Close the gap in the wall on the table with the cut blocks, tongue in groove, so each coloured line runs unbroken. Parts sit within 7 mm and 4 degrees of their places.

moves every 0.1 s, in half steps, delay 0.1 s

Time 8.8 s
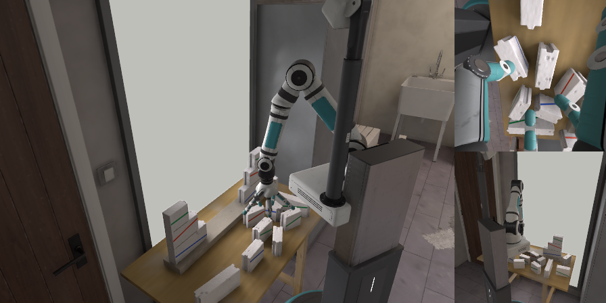C526 R539729554507600500501500600079t500453647i613463629m528538647r472538647l387463629e563569545

R523536491496590484500
R524538490493590487500
R525538488491590492500
R524536490491588494500
R523532491494580497500
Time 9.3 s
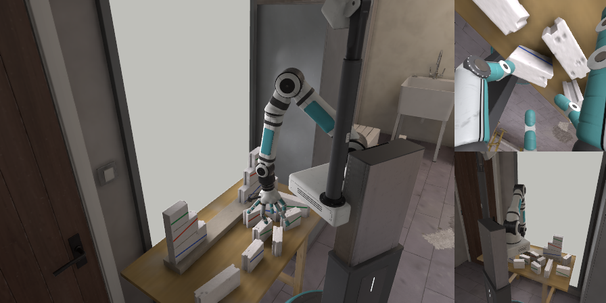C526 R545739551514598485573500568079t500453647i613463629m528538647r472538647l387463629e556578552

R520528491496568499500
R518522493499558499500
R514518494500550500500
R513516493501544501500
R514516494501540501500
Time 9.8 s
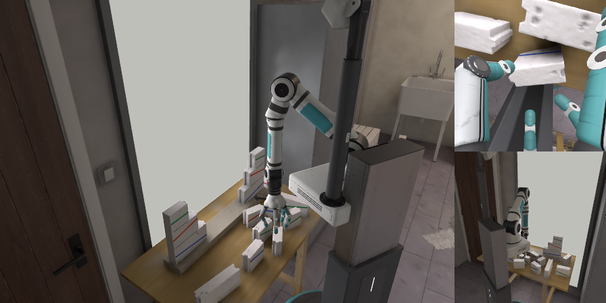C526 R549746549505597476598499518079t500453647i613463629m528538647r472538647l387463629e554584560

R513516496500540500500
R511514494499540501500
R511514491499538501500
R511514494501536501500
R508510497501530501500
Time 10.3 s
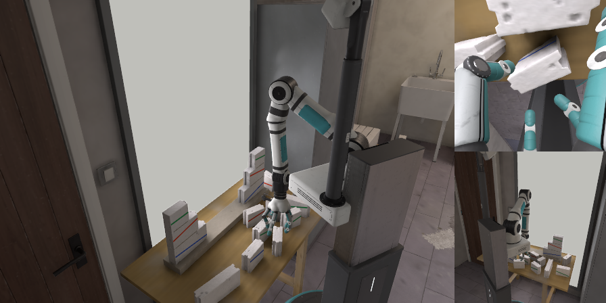C526 R552750547495597476598500481079t500453647i613463629m528538647r472538647l387463629e552588564

R507506499500520500500
R504502499500510500500
hold
hold
hold
